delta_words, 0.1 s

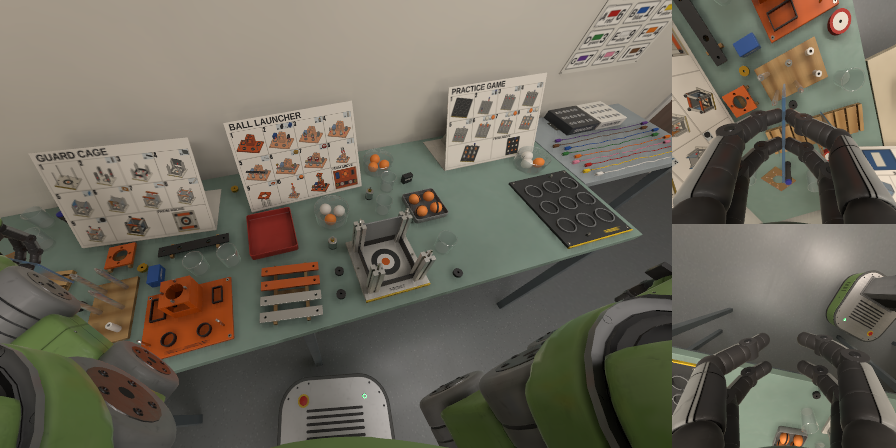R 598 541 163, 0 100 0, -85 0 -53, 29, tips 19 -23 146, 18 23 147, -18 23 147, -18 -23 147. L -662 492 254, -1 100 0, -21 0 -98, 0, tips 18 6 146, 18 -7 146, -18 -7 146, -18 7 145. Base. Camera 732, 0 81 58, 100 0 0

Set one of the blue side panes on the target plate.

R right 0 tipaway 0 open 1t499499501m500500500r500500501 L right 45 up 4 away 51 cw 5 tipright 1t500476486i500534478m500532479r500469480 B500500500
